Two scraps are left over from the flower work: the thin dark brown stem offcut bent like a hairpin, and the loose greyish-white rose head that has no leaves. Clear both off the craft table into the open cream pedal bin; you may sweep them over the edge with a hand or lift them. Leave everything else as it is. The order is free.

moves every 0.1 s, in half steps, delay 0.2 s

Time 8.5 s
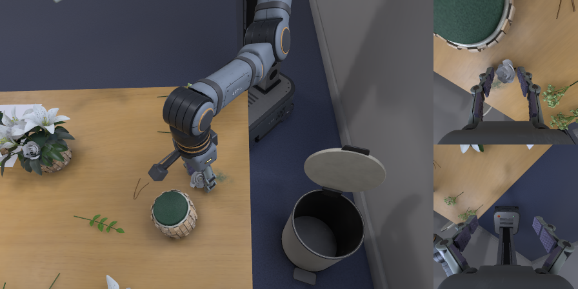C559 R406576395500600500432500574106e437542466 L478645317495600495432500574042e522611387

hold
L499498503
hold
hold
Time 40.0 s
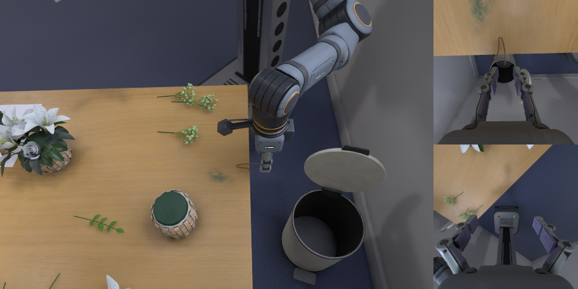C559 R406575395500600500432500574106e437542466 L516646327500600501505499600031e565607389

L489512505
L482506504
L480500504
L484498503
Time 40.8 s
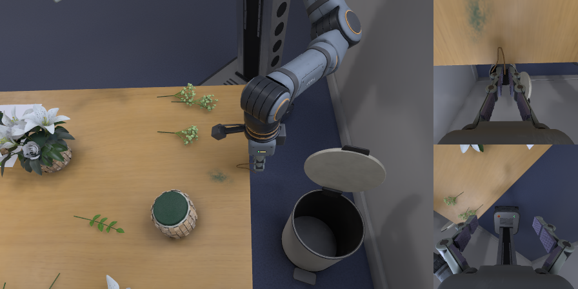C559 R406576395500600500432500574106e437542466 L513650327500600501505499600011e561611390

L502496504498500501489
hold
hold
hold
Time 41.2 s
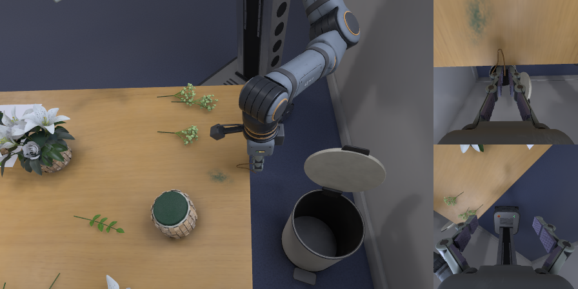C559 R406575395500600500432500574106e437542466 L512650327500600500505500600009e560611390

hold
hold
hold
hold
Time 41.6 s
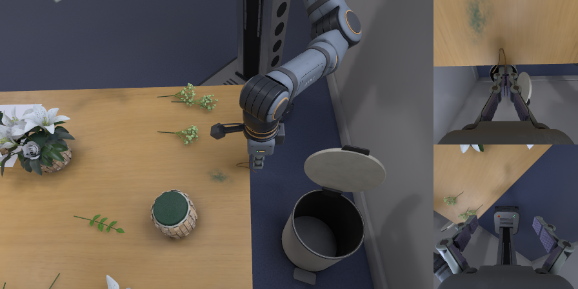C559 R406575395500600500432500574106e437542466 L512650327500600500505500600000e561611390

L499492503
L499484503
L497472503
L495464502
L493460503
L488462503
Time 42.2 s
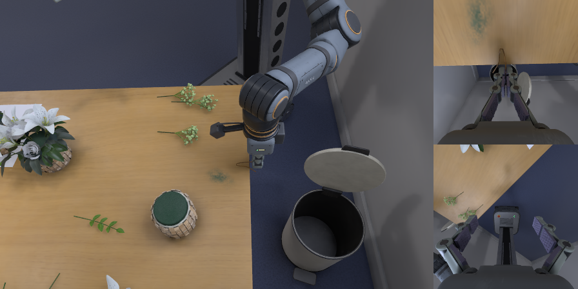C559 R406575395500600500432500574106e437542466 L512648327500600500505500600000e561610390

L491472504
L493482503
hold
hold
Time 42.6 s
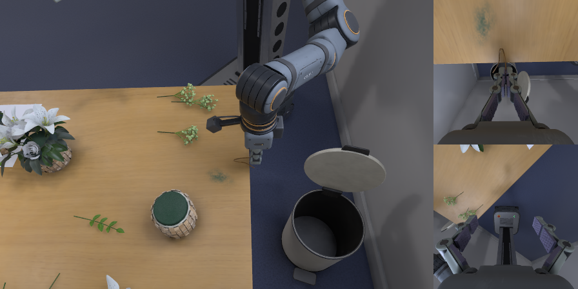C559 R406575395500600500432500574106e437542466 L511643327500600500505500600000e559610388

hold
L516490506499502498500
L532488508498502496500
L557494510496502495500
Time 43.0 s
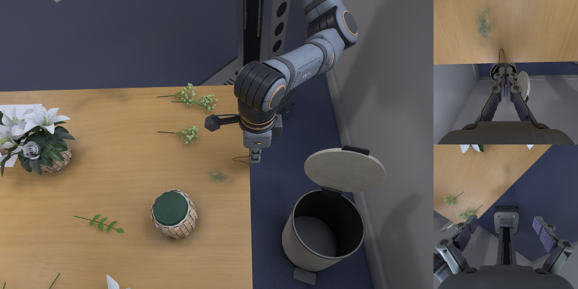C559 R406575395500600500432500574106e437542466 L510642327500600500505500600000e558610388

L574510509496500495500
L582542507495500494500
L583574505495502494500
L580600504494502492500
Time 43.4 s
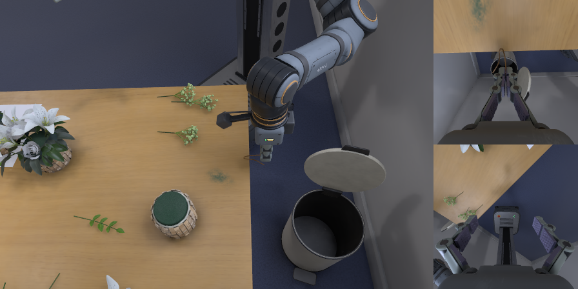C559 R406575395500600500432500574106e437542466 L518642328502600498505502600000e567605389

L580614502491502491500
L581618499491502491500
L583620500491502491500
L583622500491502491500
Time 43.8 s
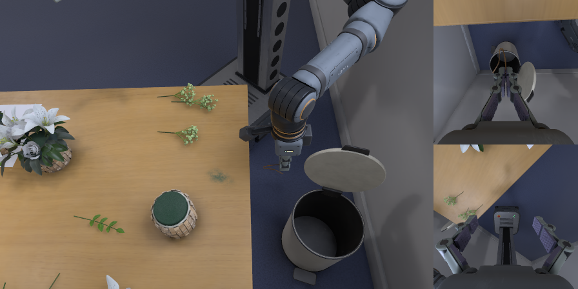C559 R406576395500600500432500574106e437542466 L530658328507600495506505600000e579595392

L583624500491504489500
L581624499491502489500
L581624499491504489500
L579626500491502489500
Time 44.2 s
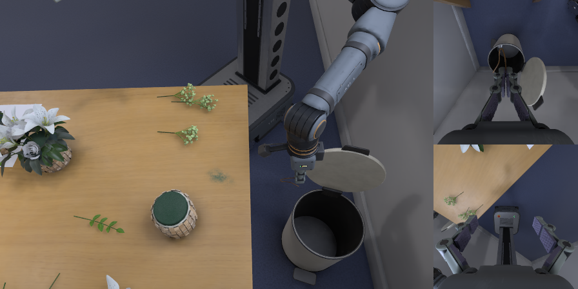C559 R406575395500600500432500574106e437542466 L542677327511599491508508599000e582597395

L577626501491502489500
L576628499491502489500
L574628500491502489500
L574628498491504489500
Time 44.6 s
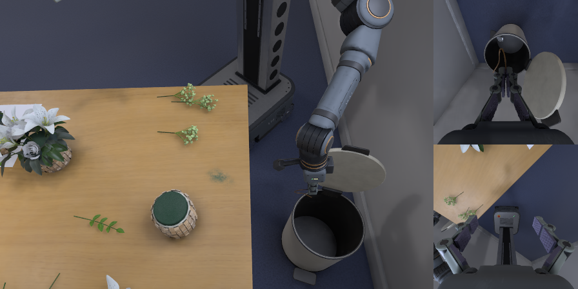C559 R406575395500600500432500574106e437542466 L555696326516598487509512599000e581609401

L572628499489504490500
L565622499489504490500
L559612500491502491500
L547590501494502492500
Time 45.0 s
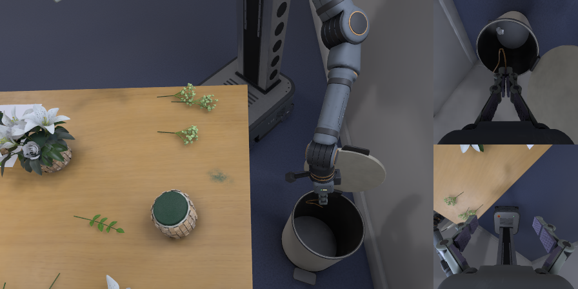C559 R406575395500600500432500574106e437542466 L565713325521596483511515598000e573621405

L532566503495502494500
L516540506
L505518506498502496540
L498504505499500498540
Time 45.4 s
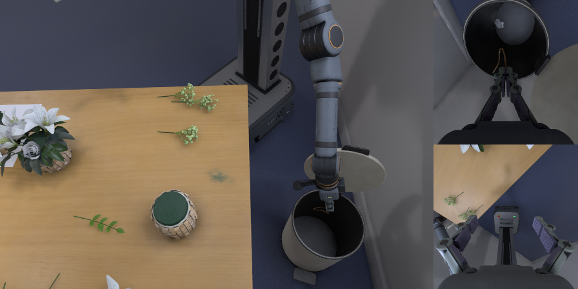C559 R406576395500600500432500574106e437542466 L574730325524595479513519597000e559626402

L497498503500500500540
L497496503500500500540
L499496503500500500529
hold
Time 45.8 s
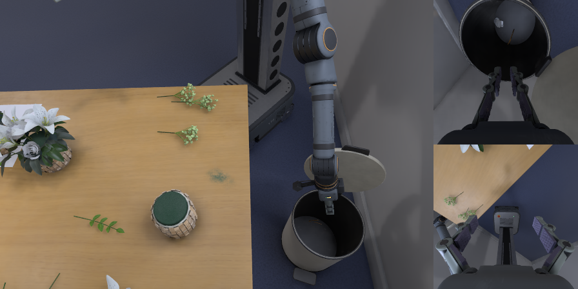C559 R406575395500600500432500574106e437542466 L575732325525594478513519597026e554626400

hold
hold
hold
hold
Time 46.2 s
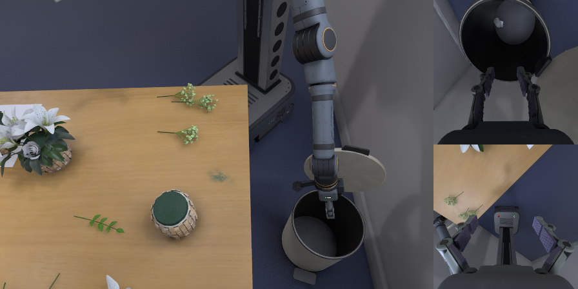C559 R406576395500600500432500574106e437542466 L575732325525594478513519597048e554626400

hold
hold
L497492503
hold
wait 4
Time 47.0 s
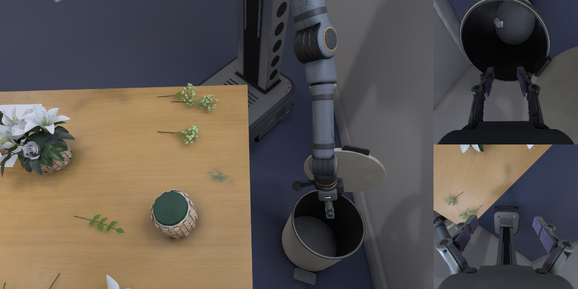C559 R406576395500600500432500574106e437542466 L574732325525594478513519597048e555626401

L498482501502500504526
L494464501505500506500
L488434497510502513500
L481410497515502519500
L476386495520502524500
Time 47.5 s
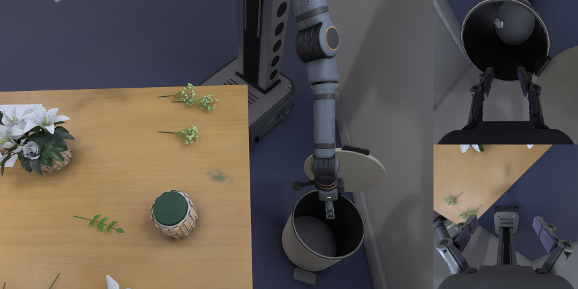C559 R406576395500600500432500574106e437542466 L574731325525595479513518597050e557626402

L471372498523504527500
L468370497526504528500
L471376498525504526500
L475398498521504522500
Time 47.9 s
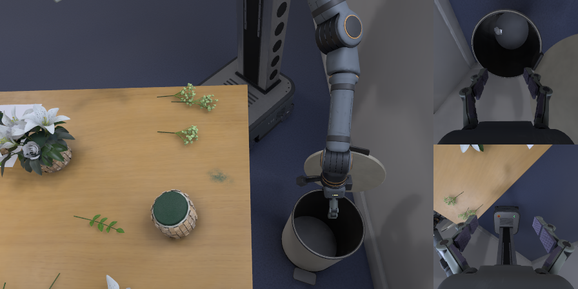C559 R406575395500600500432500574106e437542466 L571716324514598487512511599074e570620402

L482422499514502518500
L489450500
L495472502505500506500
hold
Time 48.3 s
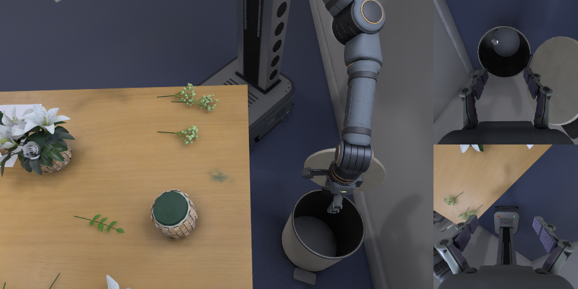C559 R406576395500600500432500574106e437542466 L567700323503600497514502599074e577610399

hold
hold
hold
hold
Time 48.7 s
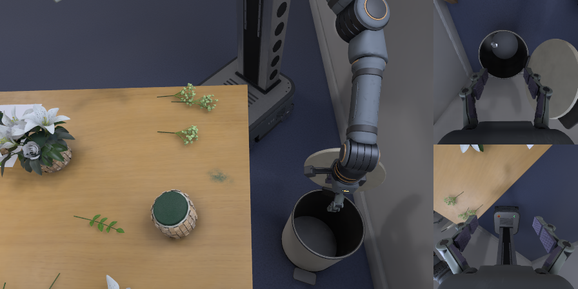C559 R406576395500600500432500574106e437542466 L567697323500600500514500599074e577609398

hold
hold
hold
hold
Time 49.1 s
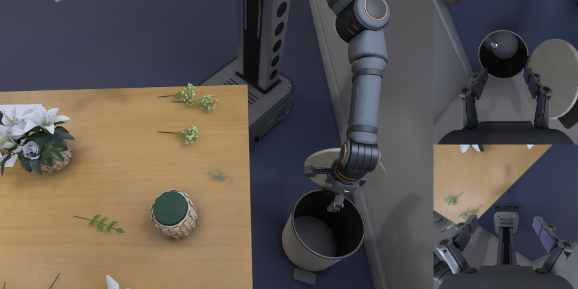C559 R406576395500600500432500574106e437542466 L567697323500600500514500599074e577609398

hold
hold
hold
hold
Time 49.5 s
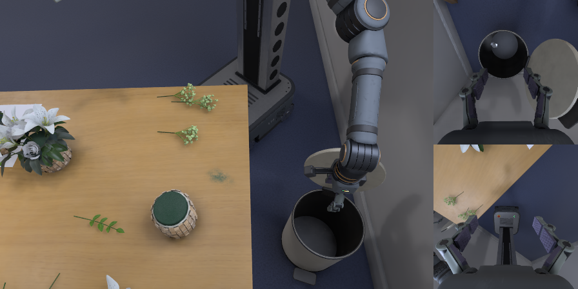C559 R406576395500600500432500574106e437542466 L567697323500600500514500599074e577609398

done
